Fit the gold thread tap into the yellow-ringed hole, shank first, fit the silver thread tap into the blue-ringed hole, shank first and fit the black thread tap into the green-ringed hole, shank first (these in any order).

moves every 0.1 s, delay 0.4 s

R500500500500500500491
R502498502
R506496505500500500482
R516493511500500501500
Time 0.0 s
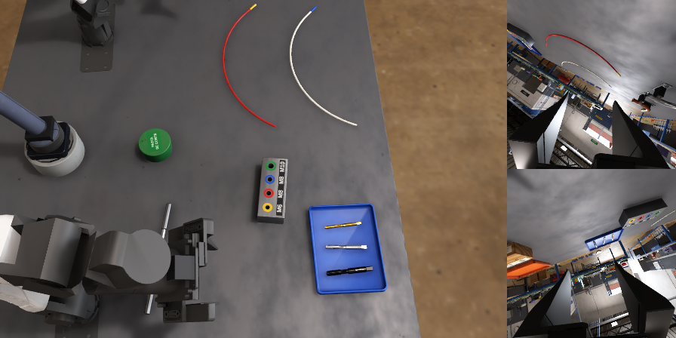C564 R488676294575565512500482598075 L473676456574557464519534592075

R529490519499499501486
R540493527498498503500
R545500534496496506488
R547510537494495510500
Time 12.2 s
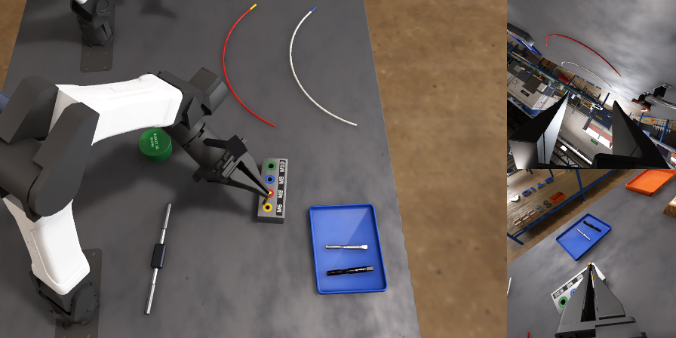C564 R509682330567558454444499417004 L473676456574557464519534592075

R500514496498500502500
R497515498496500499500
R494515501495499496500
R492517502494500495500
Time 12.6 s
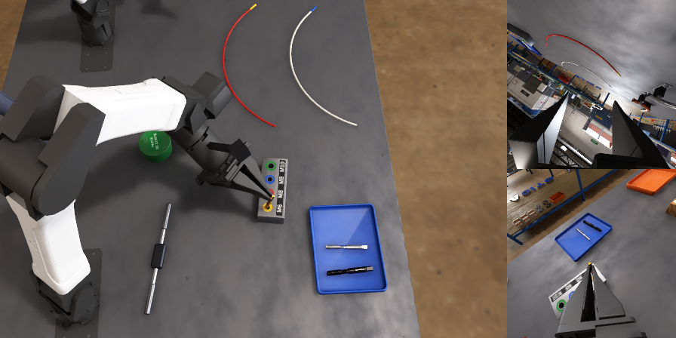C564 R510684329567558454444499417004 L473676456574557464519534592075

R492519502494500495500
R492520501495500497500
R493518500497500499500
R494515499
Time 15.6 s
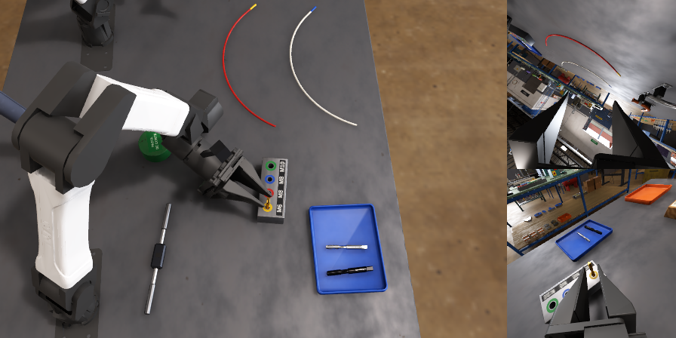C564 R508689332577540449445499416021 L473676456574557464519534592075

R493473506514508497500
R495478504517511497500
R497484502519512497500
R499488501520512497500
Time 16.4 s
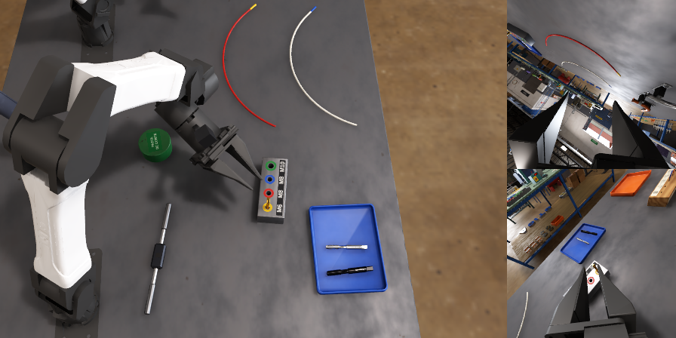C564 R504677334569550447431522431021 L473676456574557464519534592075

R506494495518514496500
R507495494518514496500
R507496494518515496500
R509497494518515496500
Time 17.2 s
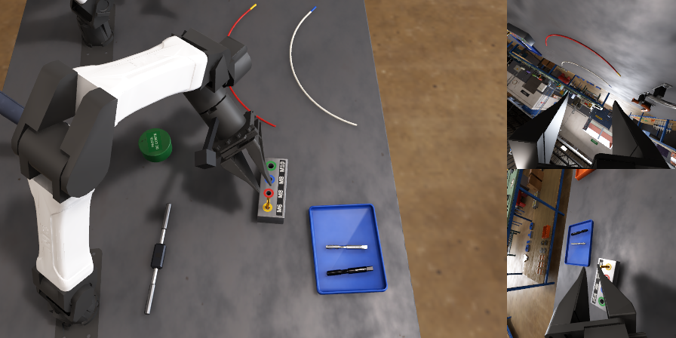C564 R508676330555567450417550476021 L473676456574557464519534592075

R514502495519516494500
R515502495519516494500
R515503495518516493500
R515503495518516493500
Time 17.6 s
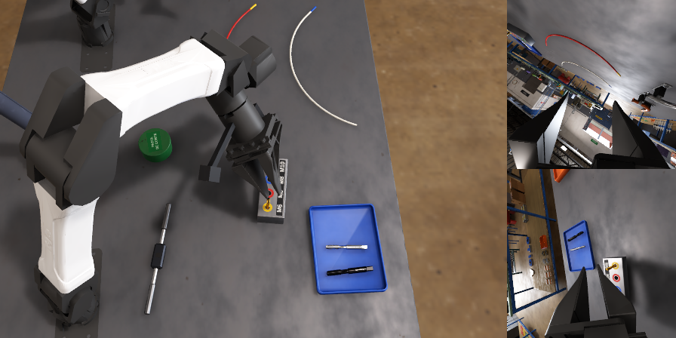C564 R512678327548574453417556503021 L473676456574557464519534592075

R515504496518515494500
R516504496518515494500
R516504496517516493500
R516504496517517493500
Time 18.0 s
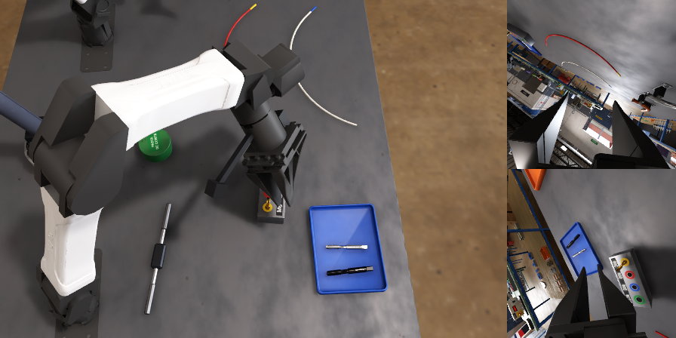C564 R516681324543580459424557531021 L473676456574557464519534592075

R517506495517517493500
R517507495517516494500
R516508495517516494500
R514508495516516495500
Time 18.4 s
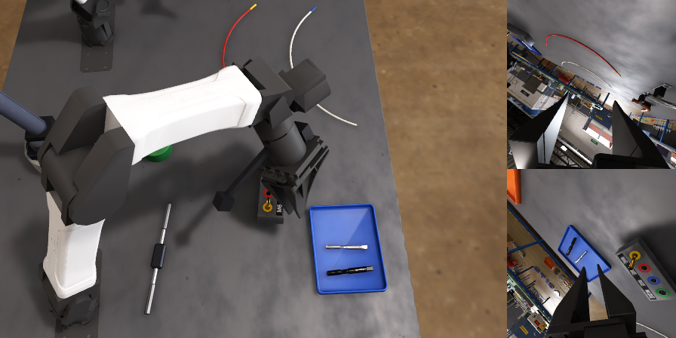C564 R521685321540585466437552557021 L473676456574557464519534592075

R513509495515516496500
R512510495515517496500
R512512495515517496500
R510513495515516497500
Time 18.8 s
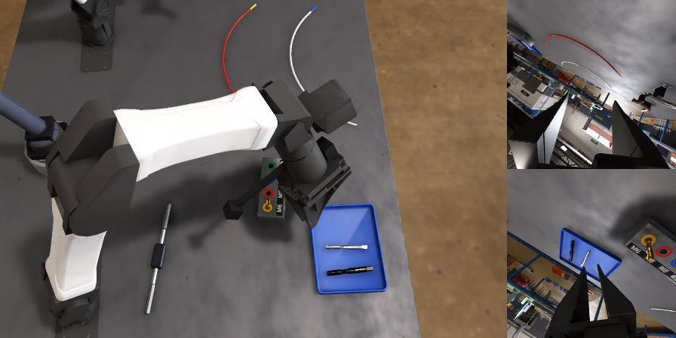C564 R526688319539588475454542578021 L473676456574557464519534592075

R508514495515516498500
R508515496515516498500
R508515497515516498500
R507514497513515498500
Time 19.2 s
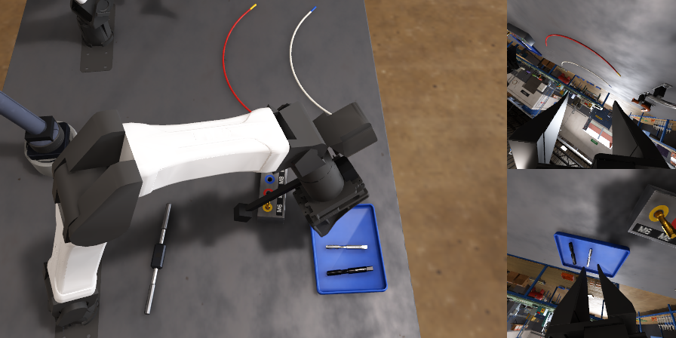C564 R531691316540590484475528593021 L473676456574557464519534592075

R506513498511512498500
R505512498508508499500
R504511499505505500500
hold
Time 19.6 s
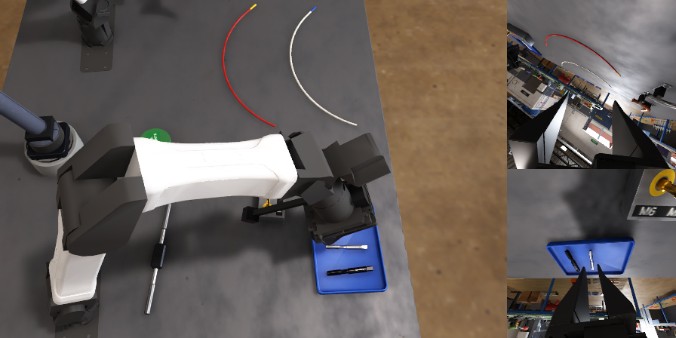C564 R534695315540591492496511599021 L473676456574557464519534592075

hold
R499508500
hold
hold
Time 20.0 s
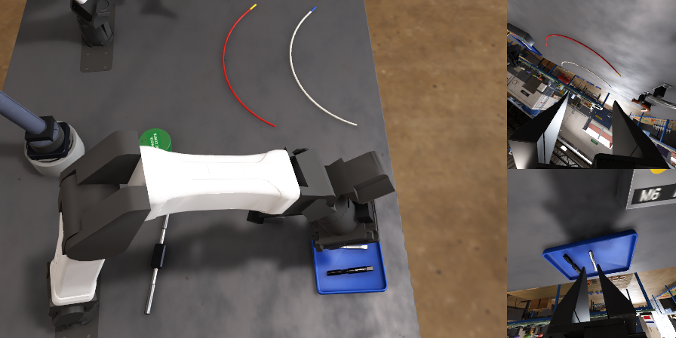C564 R535697314541591495503504600021 L473676456574557464519534592075

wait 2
R501513500502501502500
R503519500
R503525500502501503500
R502527500
R500523500502501502500
R498518500
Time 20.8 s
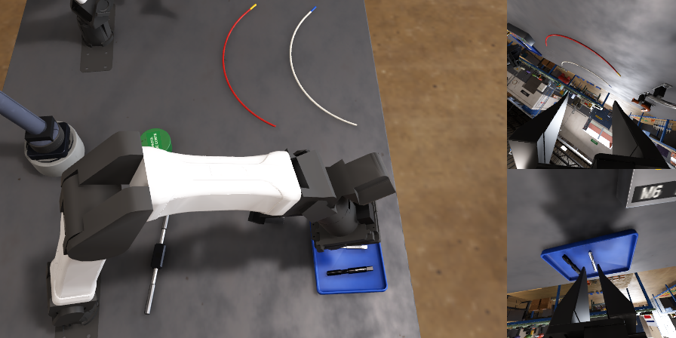C564 R536699314541591495504503600021 L473676456574557464519534592075

hold
hold
hold
hold
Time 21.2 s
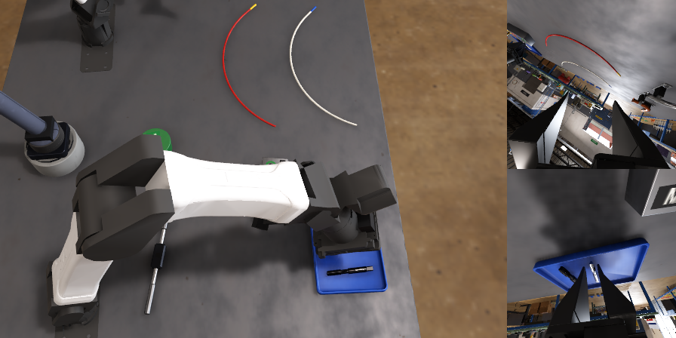C564 R537705314539592496504502600021 L473676456574557464519534592075

hold
R498509502501500502480
R499509503
hold
R499508502
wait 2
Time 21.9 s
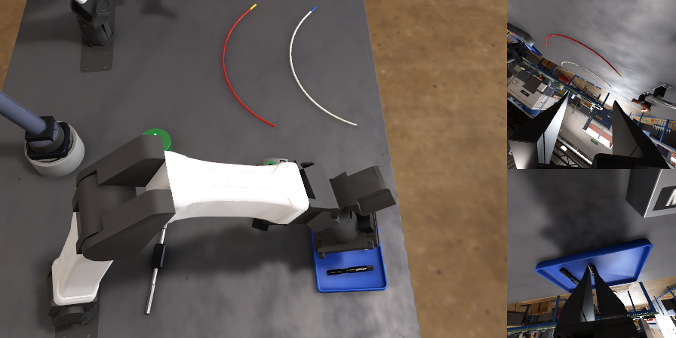C564 R537705314539592496504503600006 L473676456574557464519534592075

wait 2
R498503502
R498496502
R497486503500499502500
R499476504498496501500
R499470505496492501500
R499469507493488500500
R497474507490485500500
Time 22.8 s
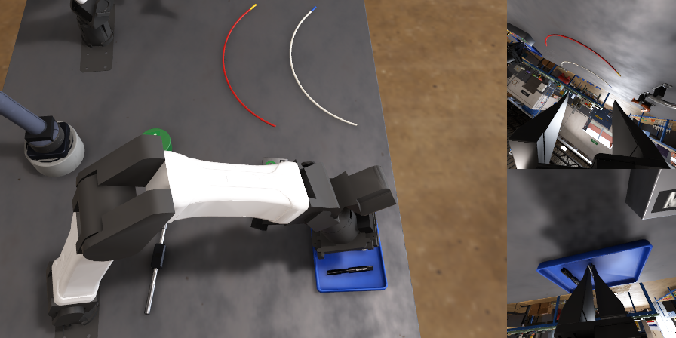C564 R536704314537593495503504600006 L473676456574557464519534592075

R496479507488483500500
R495481507487482501500
R495482507487483501500
R494484508487483501500
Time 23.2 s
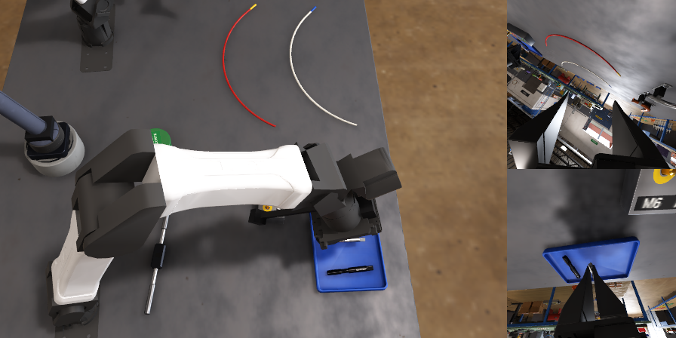C564 R534697316535593492490512599006 L473676456574557464519534592075

R493488508487482502500
R492489509487482503500
R492488509487482502500
R491488510486483502500
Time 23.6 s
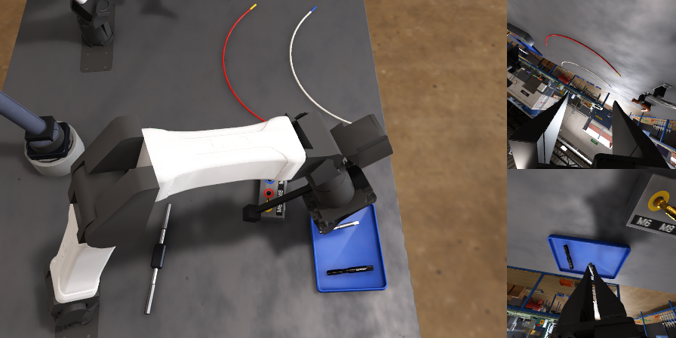C564 R531691319535592485467527591006 L473676456574557464519534592075

R490489510486483503500
R490488511486482503500
R490489511486482503500
R490490511486483503500
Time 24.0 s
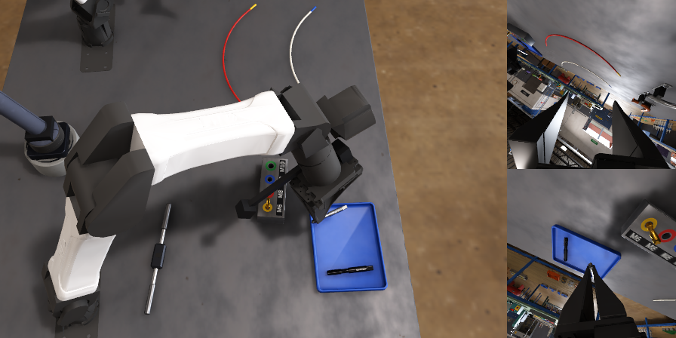C564 R528688323536591479446539575006 L473676456574557464519534592075

R490490511486483503500
R490491511486482503500
R489491512486482503500
R489492511485483503500
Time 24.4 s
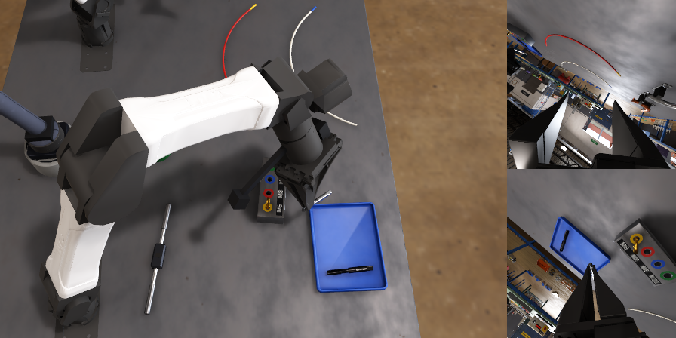C564 R523685327538588472429547553006 L473676456574557464519534592075

R488493510485483504500
R488494510484483504500
R488495510484483504500
R488497509483483504500
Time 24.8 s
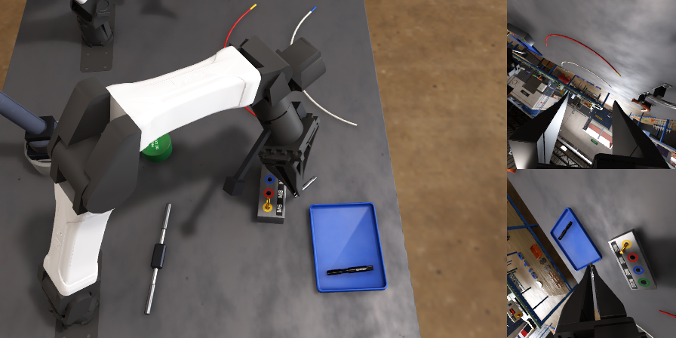C564 R519681332542585467418551527006 L473676456574557464519534592075

R488499508483483505500
R488499508483483505500
R489500508482484505500
R489501507482484505500
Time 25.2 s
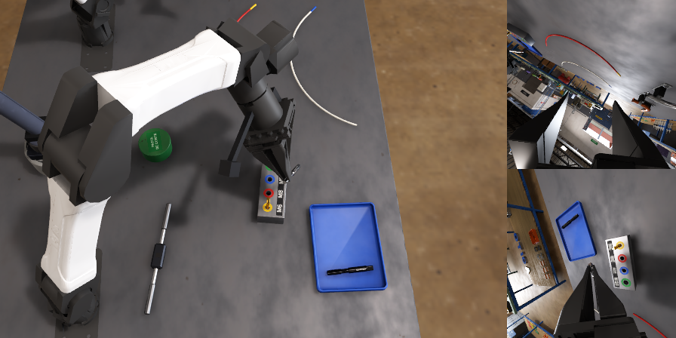C564 R515678337547580463414551499006 L473676456574557464519534592075

R490500507482483504500
R491500506482483504500
R491499506482484504500
R492498506482484503500
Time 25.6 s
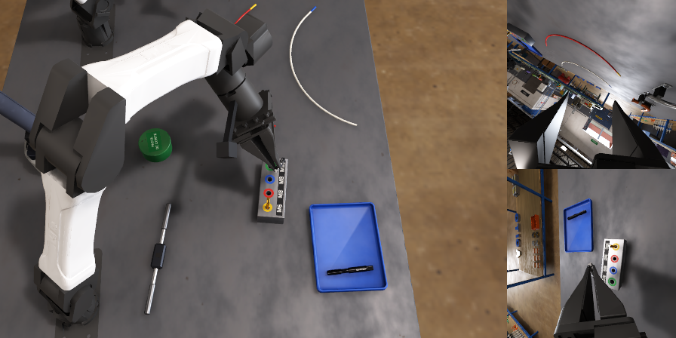C564 R511677341552575459415544472006 L473676456574557464519534592075

R493499506482484503500
R494500505482484503500
R496499504482484503500
R497500504483484502500
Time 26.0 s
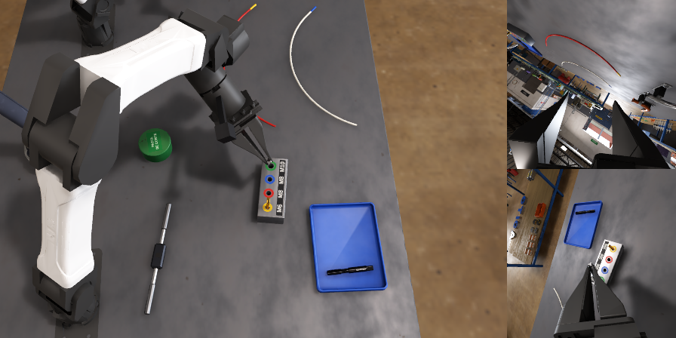C564 R508676344558569456422532447006 L473676456574557464519534592075

R497499504484484501500
R499497503486486500500
R500495502489488500500
R501495501493491499500
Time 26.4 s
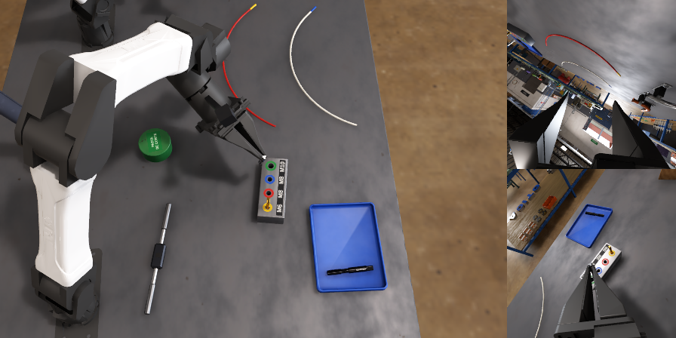C564 R506677346564562454434514426006 L473676456574557464519534592075

R501496500496494498500
R501496500498497498500
hold
hold
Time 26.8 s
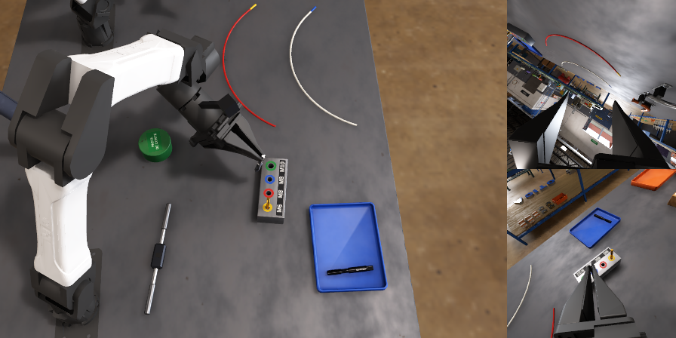C564 R506678346570556455446499416006 L473676456574557464519534592075

R500494501
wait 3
R502495500
R505495498
R507495496
R510495493501499497500
R511494492
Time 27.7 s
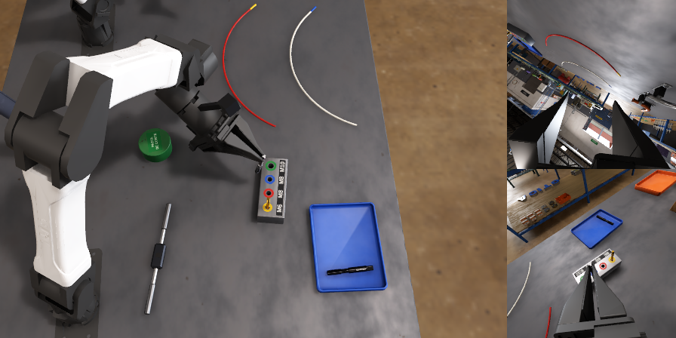C564 R507679346570555455448498415006 L473676456574557464519534592075

R509494493
hold
hold
hold
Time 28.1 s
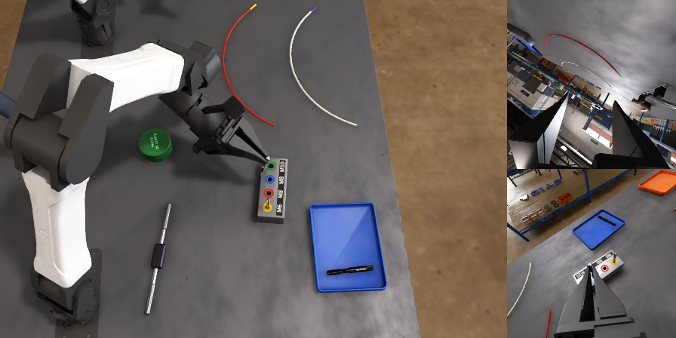C564 R509680345571555456449498414006 L473676456574557464519534592075

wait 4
R503494498501500497500
R504496497
R504500497501500499500
R504502497502499500500
R503505498502499501500
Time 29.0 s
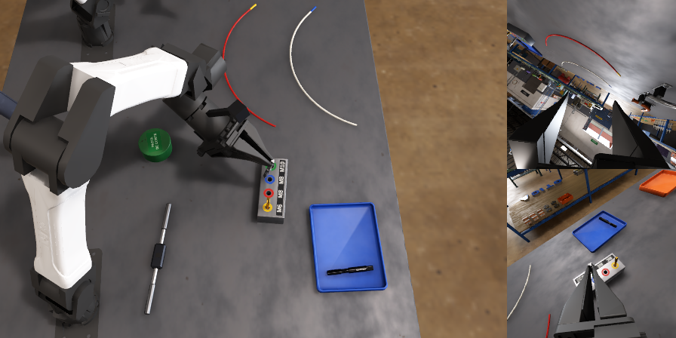C564 R511680344571555457449498414006 L473676456574557464519534592075

R502508497501500502500
R501507497
R501509497
R499510498499500500500
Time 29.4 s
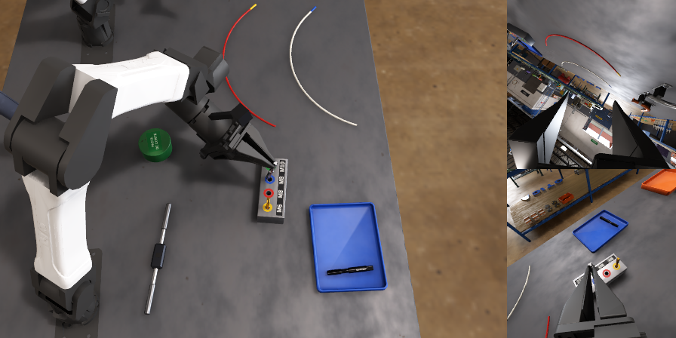C564 R512682344571556458450499414006 L473676456574557464519534592075

R497511500498500499500
R495512501496500496500
R493514503494500494500
R492516504494500493500
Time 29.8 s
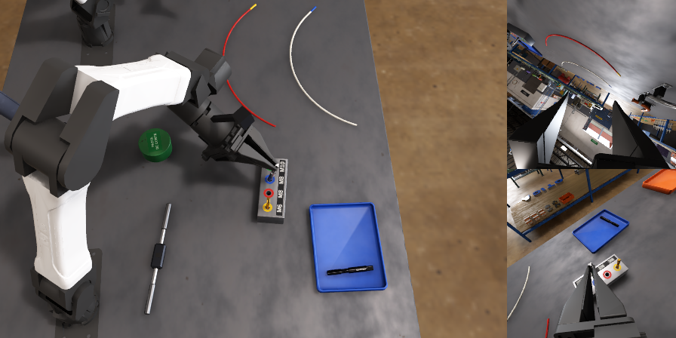C564 R512683343572555458449500414006 L473676456574557464519534592075

R491517504495500495500
R492516503496500497500
R493513502
R495511502
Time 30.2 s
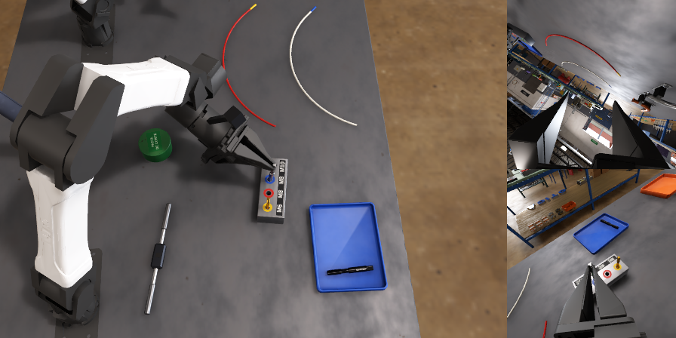C564 R511684345577545455450500414006 L473676456574557464519534592075

R495510501499499503500
hold
R495510501498499503500
hold
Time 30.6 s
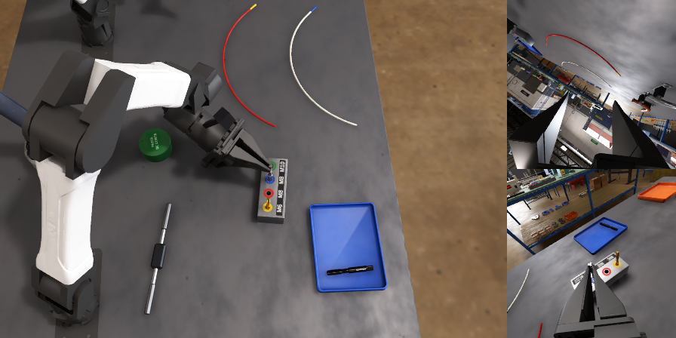C564 R510685345579540454449502414006 L473676456574557464519534592075

hold
R496511501498499503507
R496513501
R496516501497499503500
R496517501
R495517500
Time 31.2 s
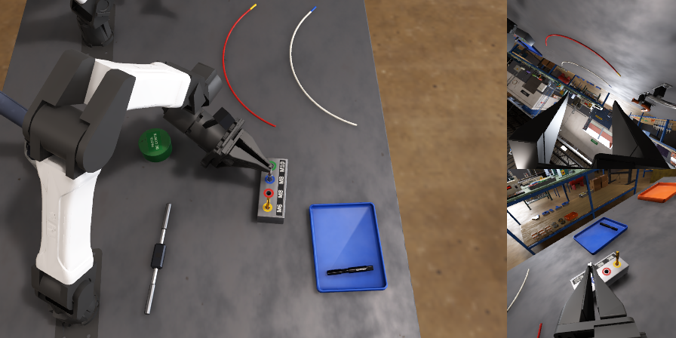C564 R510686345579540454449501414006 L473676456574557464519534592075

R496516499498499503507
R496516499499499504500
hold
hold
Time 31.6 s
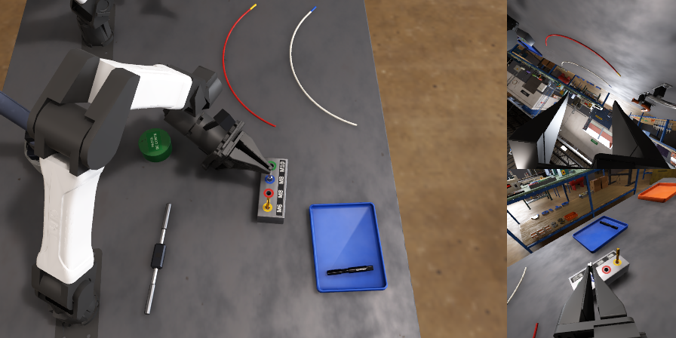C564 R510688346580539454450500414007 L473676456574557464519534592075

R497512499499500504510
R497509500500500502514
R498505500500500501500
R499502500500500500500
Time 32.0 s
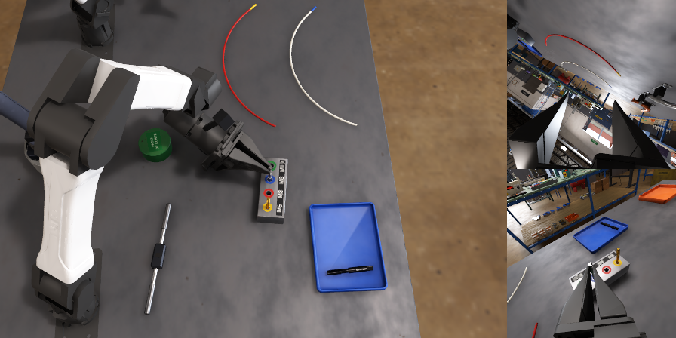C564 R510688346580538454450500413007 L473676456574557464519534592075

R500501501
hold
R499501501
hold
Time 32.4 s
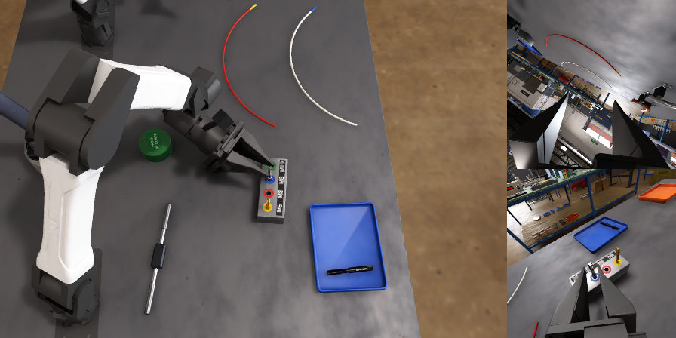C564 R510687346580538454450500413021 L473676456574557464519534592075

hold
hold
hold
R496495502
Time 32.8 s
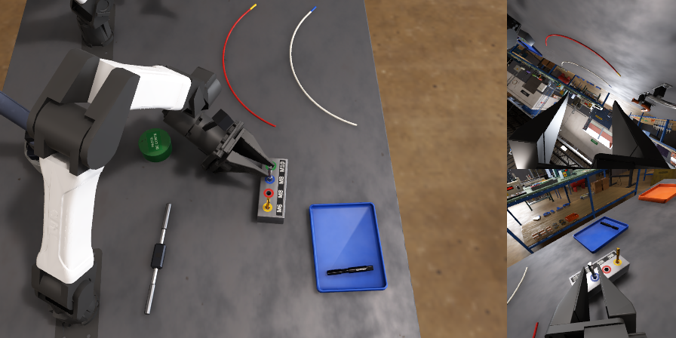C564 R509688346580538454450500413021 L473676456574557464519534592075

R493488504
R490478506503502500500
R489471507508505500500
R491471505513508500500
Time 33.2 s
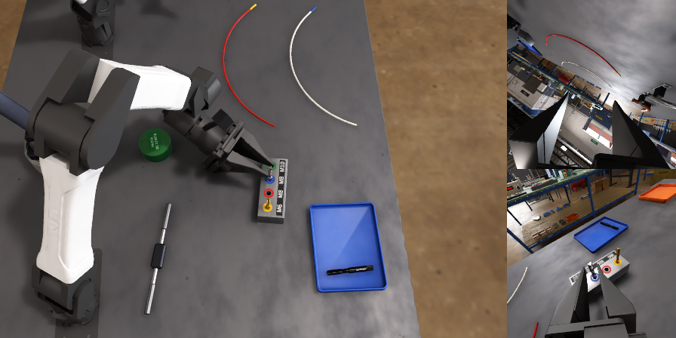C564 R509687346580538454450500413021 L473676456574557464519534592075

R494475501516511500500
R497481498518513499500
R499485497519513499500
R501488493519514499500
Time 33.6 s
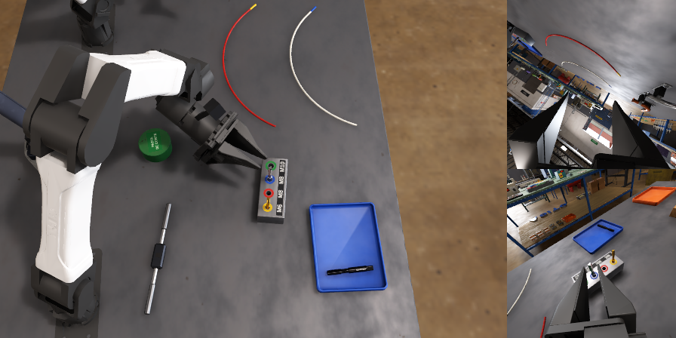C564 R506680347577541451445504416021 L473676456574557464519534592075

R503490490518515499500
R504491489518515499500
R505492488518515499500
R506493488518515498500
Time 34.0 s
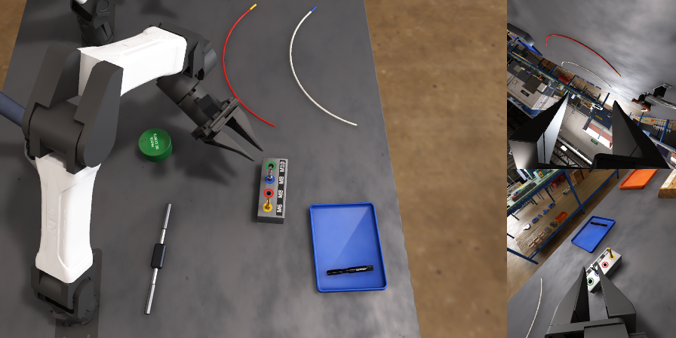C564 R505675346569551449432521430021 L473676456574557464519534592075

R506494487518515498500
R507495486518516498500
R508496485519516497500
R510497485519516496500
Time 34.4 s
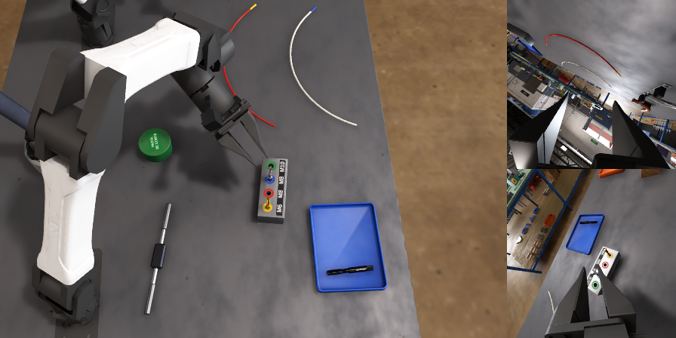C564 R507675341559561448420535450021 L473676456574557464519534592075

R510498485518516496500
R511500485518516496500
R512501486518516496500
R513501486518517495500
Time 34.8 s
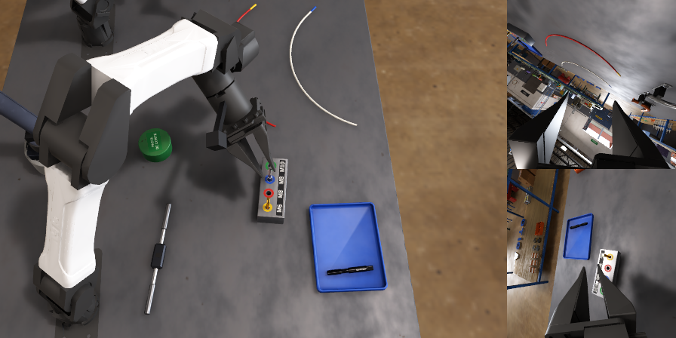C564 R510675335550570450414544476021 L473676456574557464519534592075

R513502485517517495500
R514503485518517495500
R514503486518516495500
R514503485517517495500
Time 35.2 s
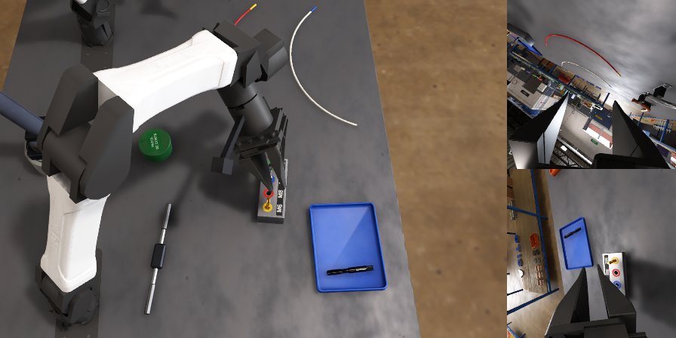C564 R513678329542578454413548503021 L473676456574557464519534592075

R513505484516517495503
R513506484516517495500
R513507484516517495500
R513508484516517496500
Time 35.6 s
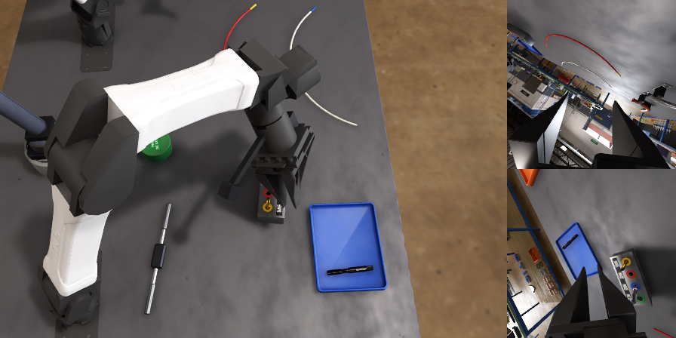C564 R518681322536585461418548532021 L473676456574557464519534592075

R512508484516517496500
R512508485515517496500
R511508486515517496500
R511508487515517496500
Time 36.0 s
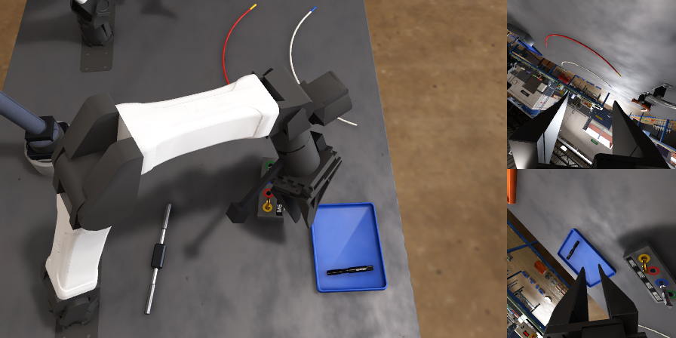C564 R524685316531590470431543557024 L473676456574557464519534592075

R511510488515517497500
R511510489515518497500
R510511490514518497500
R509513491514517497500
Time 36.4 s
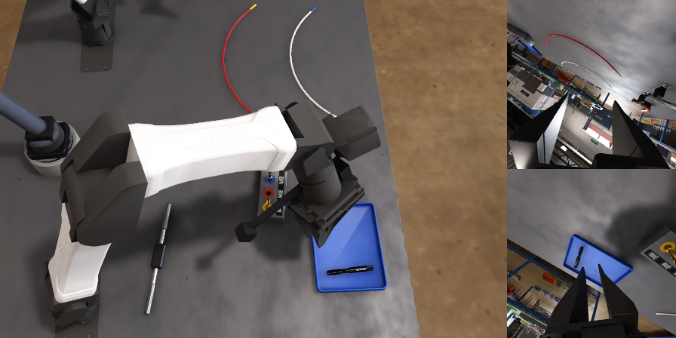C564 R528689310529594480447533578024 L473676456574557464519534592075

R508515493514517498500
R508516493513516498500
R508515494512515499500
R506516496509510500500
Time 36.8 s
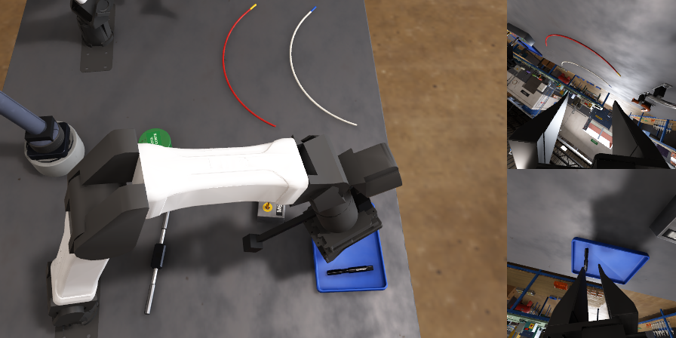C564 R532692306530595491468519593024 L473676456574557464519534592075

R504515498506507500500
R501513499
hold
R499509500
